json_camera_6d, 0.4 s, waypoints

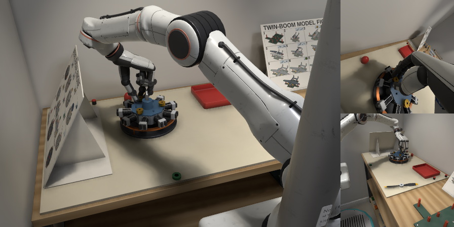R -115 -66 1134, 8 89 45, 78 -34 53, 12, tips 14 51 175, 35 81 177, 9 87 178, -14 58 81, -31 59 73. Base. Camera 628, -2 -86 -52
{"arm": {"position": [-0.115, -0.066, 1.134], "rotation": [-0.622, -0.310, 0.719, 0.779, -0.336, 0.529], "gripper": 0.012, "thumb": [0.014, 0.051, 0.175], "index": [0.035, 0.081, 0.177], "middle": [0.009, 0.087, 0.178], "ring": [-0.014, 0.058, 0.081], "little": [-0.031, 0.059, 0.073]}, "base": [0.000, 0.000, 0.000]}

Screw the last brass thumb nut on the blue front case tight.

{"arm": {"position": [-0.114, -0.065, 1.132], "rotation": [-0.550, -0.328, 0.768, 0.832, -0.298, 0.468], "gripper": 0.000, "thumb": [0.029, 0.081, 0.163], "index": [0.030, 0.068, 0.172], "middle": [0.007, 0.070, 0.171], "ring": [-0.015, 0.060, 0.080], "little": [-0.031, 0.059, 0.072]}, "base": [0.000, 0.000, 0.000]}
